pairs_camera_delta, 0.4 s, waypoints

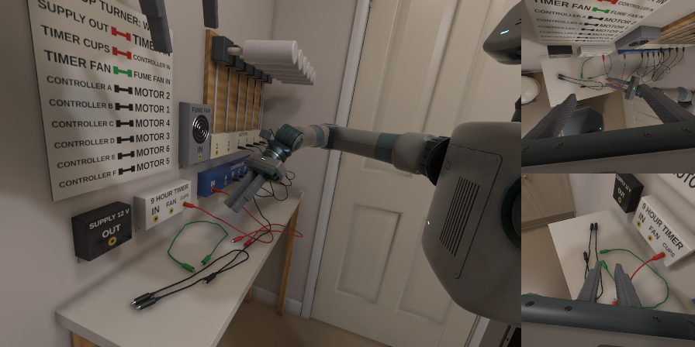R -75 85 647, -62 74 -26, -62 -26 74, 26. L -111 -225 369, -9 69 72, 34 -66 67, 128. Base. Camera 403, 10 -96 -25

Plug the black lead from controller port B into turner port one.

R: position x=-13 y=+84 z=-60 rotation rx=+1.8 ry=-18.7 rz=-4.4 | L: position x=+0 y=+0 z=-1 rotation rx=-0.5 ry=+0.3 rz=-0.1 | base forward=+0 left=+0 turn_left=+0.0
